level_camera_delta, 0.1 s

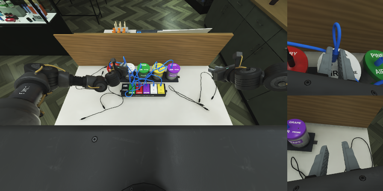R 419 438 403, 0 60 80, 95 -26 19, 28. L -145 541 545, 20 34 92, 98 0 -22, 12. Base. Head 0 63. Camera 706, 0 89 46, 100 0 0

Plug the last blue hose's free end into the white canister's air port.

R501500500 L501506501500500500488 B500500500
